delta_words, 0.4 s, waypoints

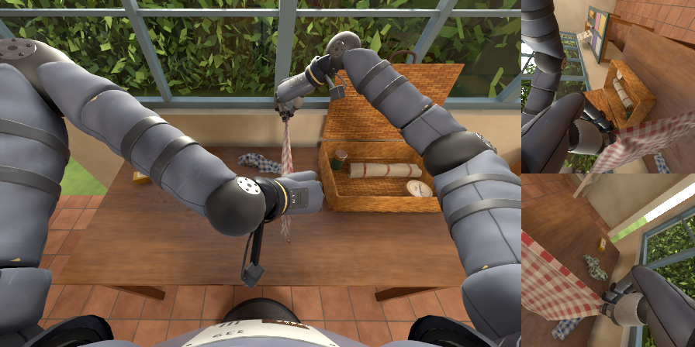R 80 374 517, 1 98 22, -100 0 1, 0, tips 16 44 124, 23 53 126, 5 48 126, -12 47 121, -27 49 109. L 76 376 231, 1 77 64, -100 1 1, 0, tips 13 -41 124, 21 -49 125, 4 -48 126, -12 -47 122, -27 -49 109. Base. Head 0 52. Camera 798, 0 79 62, 100 0 0

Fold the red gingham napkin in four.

R right 1 tipaway 0t501516493i497486495m500494497r500500500l500500500 L right 0 open 1t504481492i499510496m500506497l500500500 B500500500 E499500
